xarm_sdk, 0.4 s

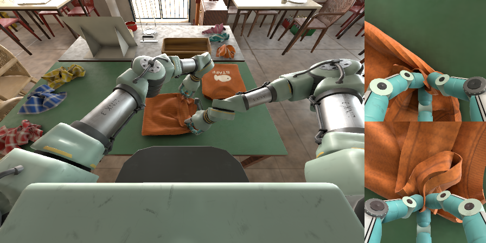R 400 -47 846, 22 40 -89, -6 -91 -42, 2, tips 0 -10 143, 9 3 143, -8 2 143. L 623 -19 851, 19 31 -93, 88 -48 2, 3, tips 0 12 144, 8 -4 144, -7 -4 143. Base. Head 0 58. Camera 96 -2 1386, 53 0 -85, 0 -100 0
right.set_servo_cartesian([400.0, -47.2, 846.2, -154.7, -10.2, -8.6])
right.set_gripper_position(13)
right.move_thumb(0.0, -10.1, 143.4)
right.move_index(8.7, 2.5, 142.9)
right.move_middle(-7.7, 1.9, 142.6)
left.set_servo_cartesian([623.1, -18.9, 851.2, 178.8, -21.0, 62.0])
left.set_gripper_position(19)
left.move_thumb(0.0, 11.7, 143.9)
left.move_index(7.7, -4.1, 143.8)
left.move_middle(-7.2, -4.3, 143.2)
base.move(0.0, 0.0, 0.0)
head.move(0.0, 58.0)

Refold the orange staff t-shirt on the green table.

right.set_servo_cartesian([400.1, -45.8, 846.5, -158.1, -10.1, -8.0])
right.set_gripper_position(0)
right.move_thumb(0.0, -14.2, 144.5)
right.move_index(9.8, 6.0, 143.5)
right.move_middle(-9.8, 5.3, 143.3)
left.set_servo_cartesian([623.3, -17.0, 850.1, 178.3, -18.3, 62.2])
left.set_gripper_position(0)
left.move_thumb(0.0, 13.8, 144.5)
left.move_index(9.8, -5.6, 143.4)
left.move_middle(-9.3, -5.8, 143.8)
head.move(-0.2, 57.9)
